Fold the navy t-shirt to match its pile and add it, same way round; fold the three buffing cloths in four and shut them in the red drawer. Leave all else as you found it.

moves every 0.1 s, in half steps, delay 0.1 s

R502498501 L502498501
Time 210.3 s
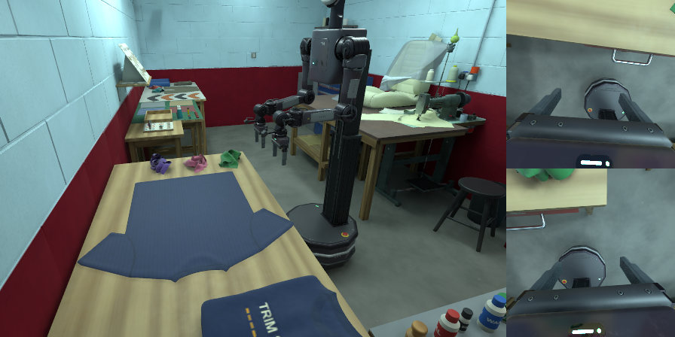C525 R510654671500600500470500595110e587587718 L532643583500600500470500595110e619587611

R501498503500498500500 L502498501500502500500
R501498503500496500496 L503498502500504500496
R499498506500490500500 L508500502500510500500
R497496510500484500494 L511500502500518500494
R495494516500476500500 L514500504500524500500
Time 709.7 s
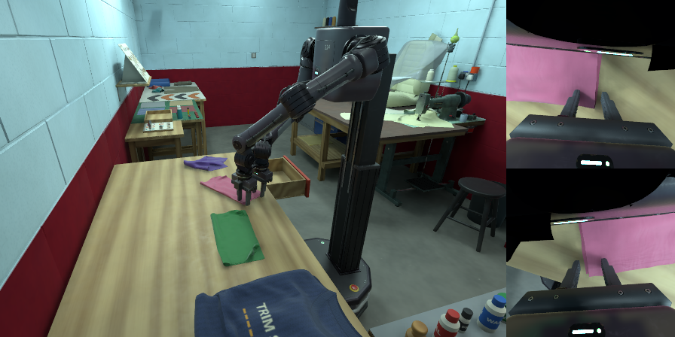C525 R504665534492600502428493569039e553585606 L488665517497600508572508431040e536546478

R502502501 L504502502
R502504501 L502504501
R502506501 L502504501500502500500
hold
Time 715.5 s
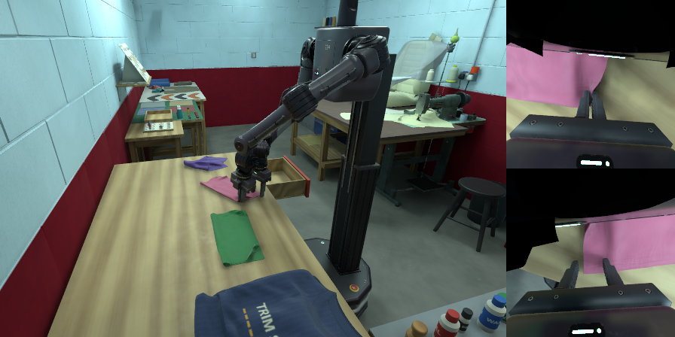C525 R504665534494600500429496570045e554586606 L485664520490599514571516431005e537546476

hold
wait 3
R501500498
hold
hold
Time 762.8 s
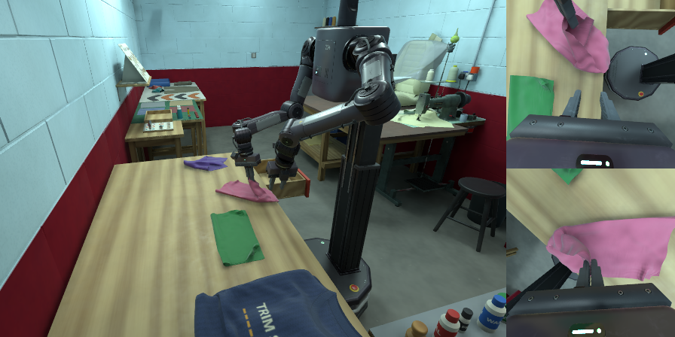C525 R497651539518598488412521543002e548582596 L521639501484593532597508522036e580538434

L482496464506522505500
L487498476505514504500
L494498486503508504500
hold
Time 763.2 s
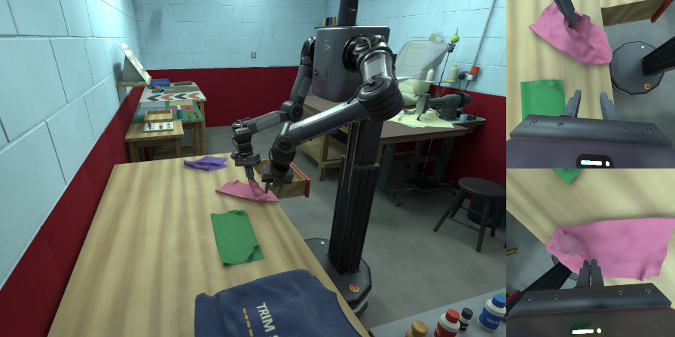C525 R497651539518598488412521543002e548582596 L517638493487591540599512507036e581535433

hold
hold
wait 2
L501500503
L500500504
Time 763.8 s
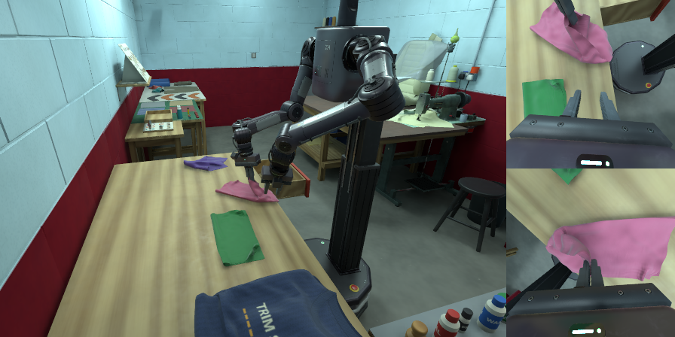C525 R497651539518598488412521543002e548582596 L516638492487591540599512505036e581535433

hold
hold
hold
R506500501501500503500 L508500502503498499500
R512500499502500505500 L516502499504496500506
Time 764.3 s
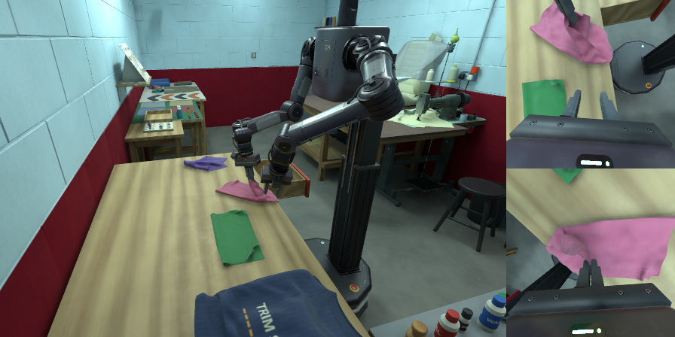C525 R497651539518598488412521543002e548582596 L516638492487591540599512505036e581535433

R519502498504504511500 L528504498509490500500
R527506495506506516500 L540504499515486501512
R533508492506506520500 L549506495519482502500
R537510489507508523500 L554510495521478503503
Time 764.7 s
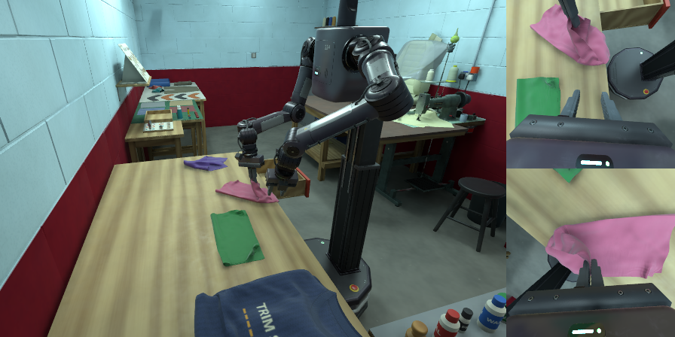C525 R501652538510599491412513546002e552584600 L521640491484587546598511513047e587534432

R537512489507508523500 L555510496521478502500
R537512489507506521500 L555510496521478502500
R537514487510506520500 L554510495522478504500
R539516488512506521500 L554510493523478502500
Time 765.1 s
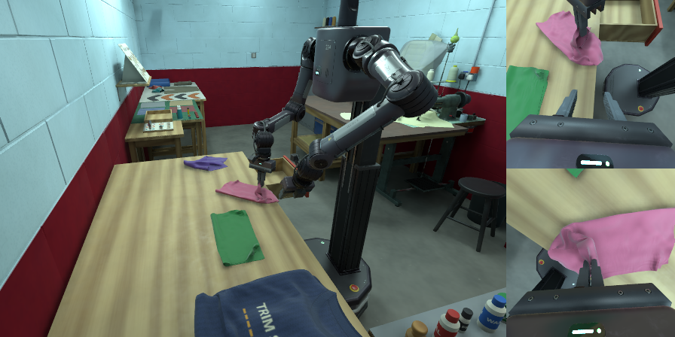C525 R509655535492600497414495551002e553585611 L533642490474579556595509531050e599531430

R539518488512506521500 L555508491521480502500
R534522490512506521500 L554508493521480502500
R521524493511504519500 L547508494519480502500
R509524495510502516500 L540508495517482502500
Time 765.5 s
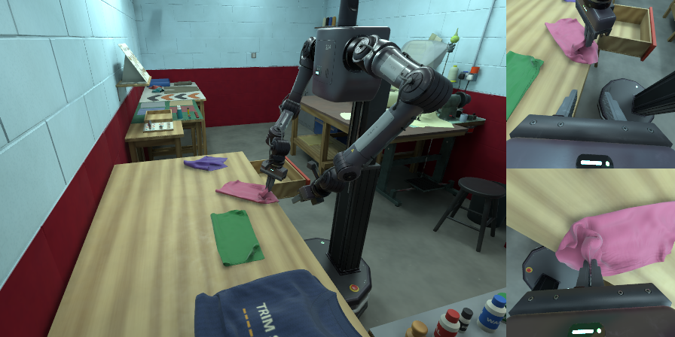C525 R516659532476597507419476554002e547584612 L545644488463568563588504547050e606529430

R503520499506500512500 L530504497511488501500
R502514501504500506500 L519502498506494501500
hold
hold
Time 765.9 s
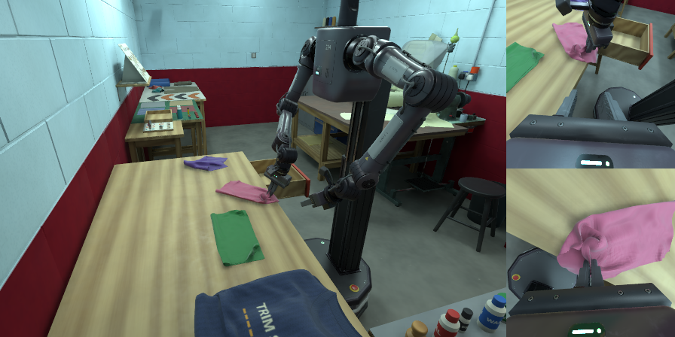C525 R517664531468594513422466553002e543582608 L552646486457562566583500555050e608530430

hold
hold
hold
R501500503
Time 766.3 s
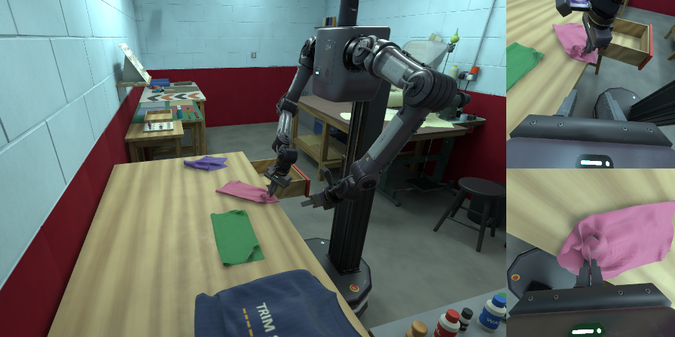C525 R517664531468594513422466553002e543582607 L552646486457562566583500555050e608530430

hold
R499500502
R499500502
R501502503
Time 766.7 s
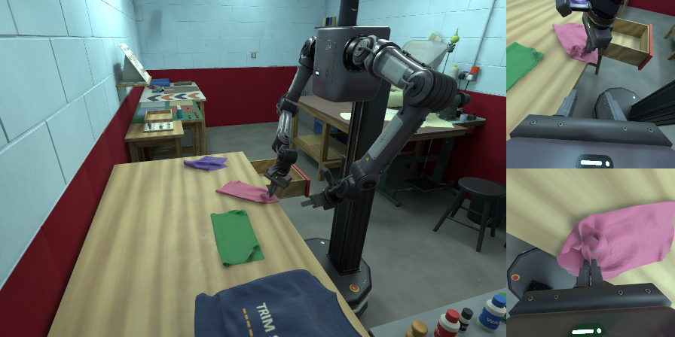C525 R517664531468594513422466553002e543582607 L552646486457562566583500555050e608530430

R501502503
R501502503
hold
hold
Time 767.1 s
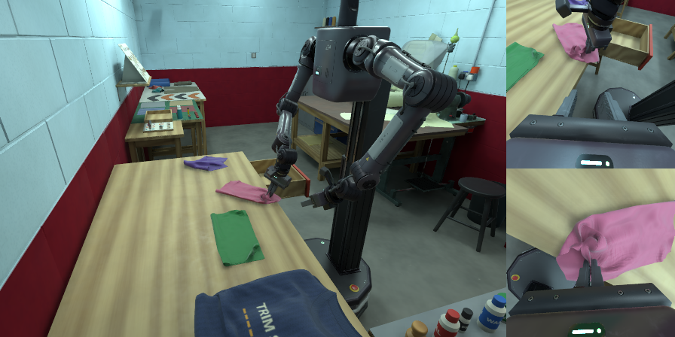C525 R517664531468594513422466553002e543582607 L552646486457562566583500555050e608530430

hold
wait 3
R499502502
R493502501
R487500500
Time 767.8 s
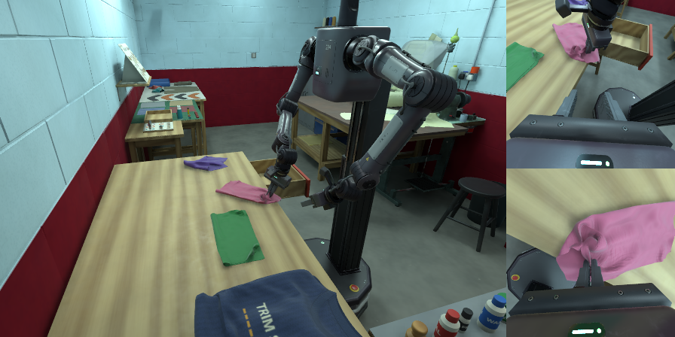C525 R517664531468594513422466553002e543582607 L552646486457562566583500555050e608530430

R485500499
R486498498501500503500
R486498498
R486498498
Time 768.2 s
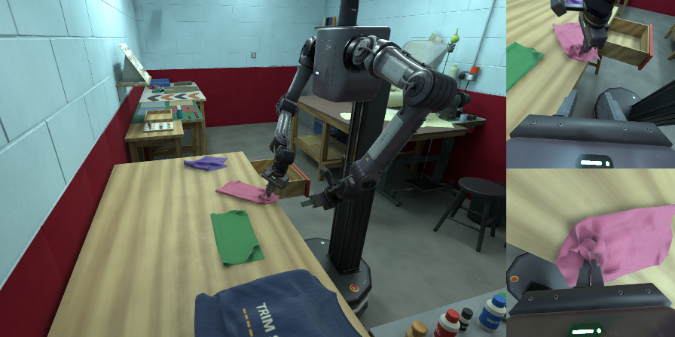C525 R514664530468594513422466553002e542581606 L552646486457562566583500555050e608530430

R491498500
R497498501
hold
hold
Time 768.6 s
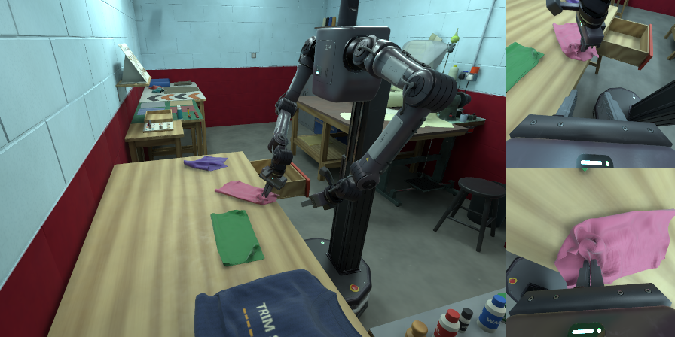C525 R512664529467594513423465553002e541581605 L552646486457562566583500555050e608530430

R505492504502496501500
R506486505506488505500
R510482511512480508500
R514480513514474511500
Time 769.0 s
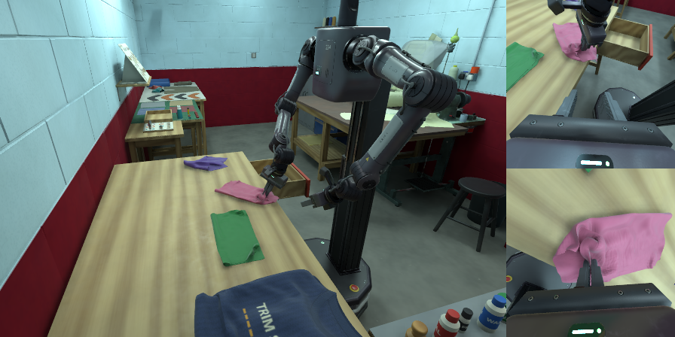C525 R513662530464592514420462547002e541581605 L552646486457562566583500555050e608530430

R513484515514472513500
R513492515513472515500
R514502513509470518500
R514508513505472518500
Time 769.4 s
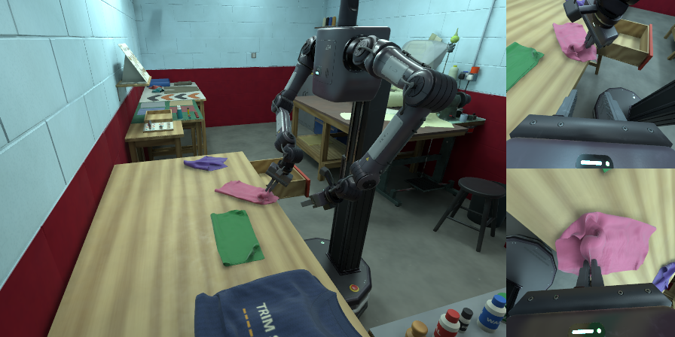C525 R516660533452586514417450525002e536578607 L552646486457562566583500555050e608530430

R512510512503478512500
R508510511503486508500
R504506506502492505500
R501500503
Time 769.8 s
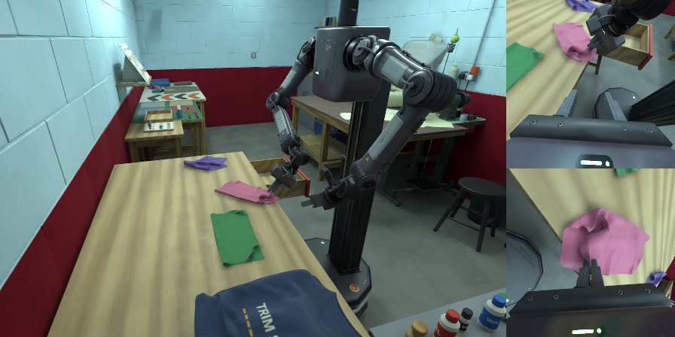C525 R517662535442581508420442512002e531575607 L552646486457562566583500555050e608530430

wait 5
R501500503
hold
hold
hold
R505498503
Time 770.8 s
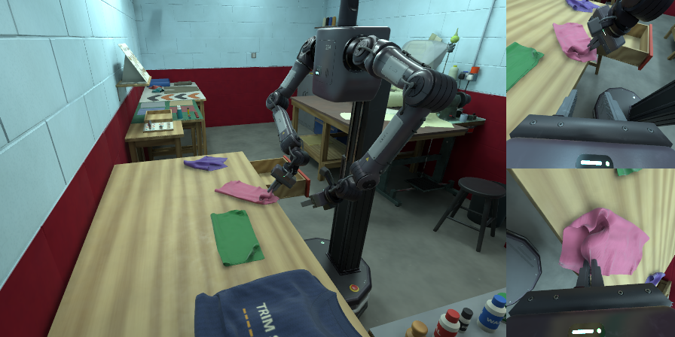C525 R517662535442581508420442511002e530574606 L552646486457562566583500555050e608530430

R511498501
R514498502
R514498502500500500538
R510498503
